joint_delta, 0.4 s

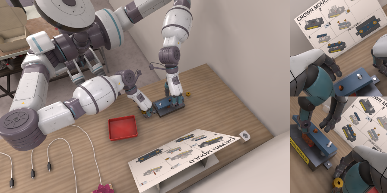R joints 139 25 -101 127 59 -83 99, 607 87 21, 0 0 -100, 99 13 0, 23, tips 22 34 153, 34 77 154, 9 78 155. L joints 3 125 32 128 77 -44 61, 661 235 84, -1 -1 -100, -98 21 1, 51, tips 21 -23 153, 33 -95 154, 9 -94 154. Torso joints 284. Base. Camera 945 -183 854, -42 34 -84, 61 79 2

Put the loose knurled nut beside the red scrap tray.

R506502509500511496495515t500492500i500511500m500511500 L486499496504472506519490t500495500i500507500m500507500 B500500500
